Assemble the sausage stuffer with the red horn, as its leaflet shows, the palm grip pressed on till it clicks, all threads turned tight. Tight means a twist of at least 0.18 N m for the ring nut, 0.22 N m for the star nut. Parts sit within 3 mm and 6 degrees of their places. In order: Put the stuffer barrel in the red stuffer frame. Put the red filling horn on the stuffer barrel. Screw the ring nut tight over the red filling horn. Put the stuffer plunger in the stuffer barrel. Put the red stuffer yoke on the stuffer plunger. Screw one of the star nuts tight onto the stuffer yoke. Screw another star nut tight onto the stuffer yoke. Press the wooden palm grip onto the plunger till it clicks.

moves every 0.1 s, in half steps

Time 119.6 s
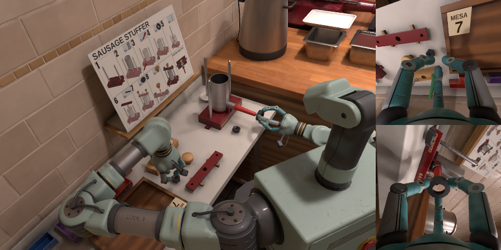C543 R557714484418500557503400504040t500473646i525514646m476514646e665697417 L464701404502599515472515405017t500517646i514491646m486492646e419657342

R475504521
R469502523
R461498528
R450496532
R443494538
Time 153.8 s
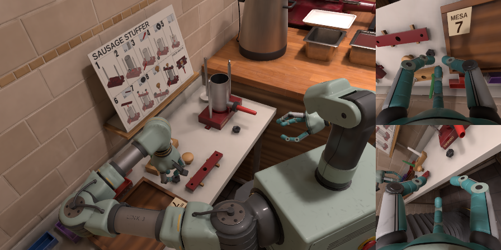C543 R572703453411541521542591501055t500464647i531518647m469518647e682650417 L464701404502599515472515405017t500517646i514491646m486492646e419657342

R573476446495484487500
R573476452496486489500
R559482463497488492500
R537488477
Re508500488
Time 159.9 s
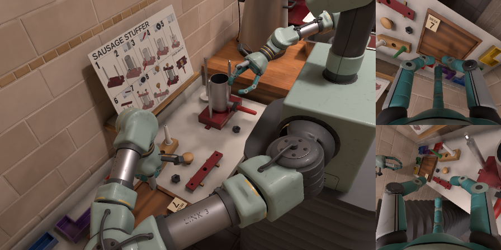C543 R527667481423547457537588531055t500464647i531518647m469518647e640619509 L455668375493599513534515407017t500517646i514491646m486492646e456623298

E423542
hold
hold
hold
L502498497
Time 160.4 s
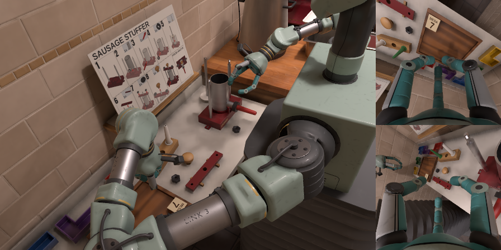C543 R527667481423547457537588531055t500464647i531518647m469518647e640619509 L455668375493599513534515407017t500517646i514491646m486492646e456623298

hold
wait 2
R493498514506496494500t500505500i495498500m505497500
R484500535513490487500
R467500564524480478500t500505500i496497500m505497500
R455500588532474471500t500505500i496497500m505497500
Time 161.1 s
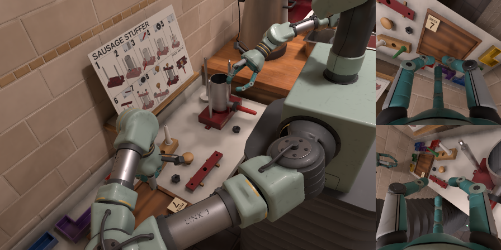C543 R525668486428555456540583538045t500469647i527516647m474515647e635618511 L455668375493599513534515407017t500517646i514491646m486492646e456623298

R443496606539470466500t500502500i498499500m501499500
R440490614544468462500t500505498i493496497m507495497
R438484617547466462500t500502500i498499500m502499500e349430531
R441480617547466462500t500506498i492496497m509495497e344432521
R443476618549466463500t500512496i486492494m515491493e341430507
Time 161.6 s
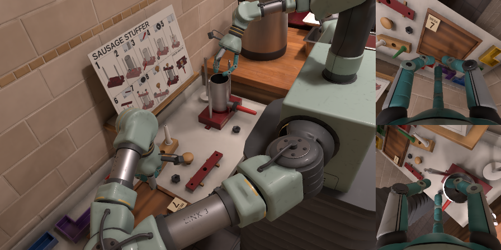C543 R513667511457583464545555570033t500475646i521512645m480512646e607606519 L455668375493599513534515407017t500517646i514491646m486492646e456623298

R444476616549466463500t500501500i498499500m502499499e339444496
R446480616549470463500t500495502i506503503m493504503e340462487
R451488612546474464500e346480478
R463498598539480466500
R474508581534486470500
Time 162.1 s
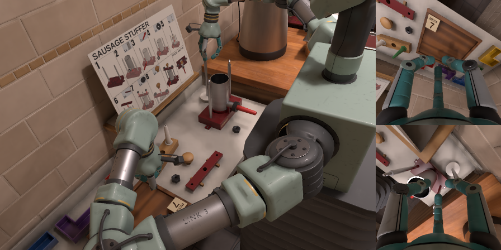C543 R503664536487598487537517591034t500474646i522512646m479512646e576598517 L455668375493599513534515407017t500517646i514491646m486492646e456623298

R487512559526492476500
R495514540518496483500
R502510523511498491500
R504506512
hold
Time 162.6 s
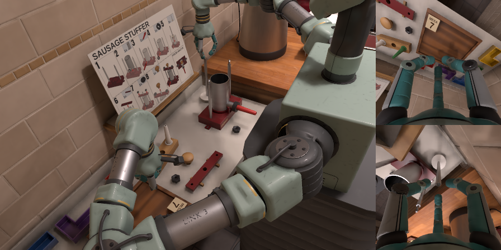C543 R501667545499600499535501594036t500474646i522513646m478513647e565599514 L455668375493599513534515407017t500517646i514491646m486492646e456623298

hold
hold
hold
R502514497
R502532497
R504550498501500498500
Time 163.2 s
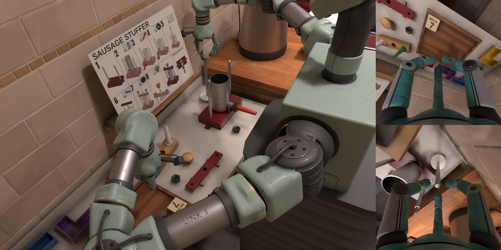C543 R501669546500600500535500594036t500474646i522513646m478513647e564600514 L455668375493599513534515407017t500517646i514491646m486492646e456623298

R501558498
R502560497
R502556497
R504544498
R504534498
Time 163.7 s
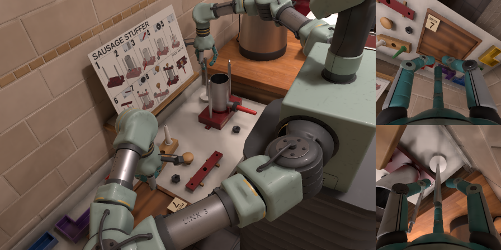C543 R501681546501600500534500594036t500474646i522513646m478513647e563607515 L455668375493599513534515407017t500517646i514491646m486492646e456623298

R504518498
R504510498
hold
hold
hold
Rt500503500i497498500m504498500
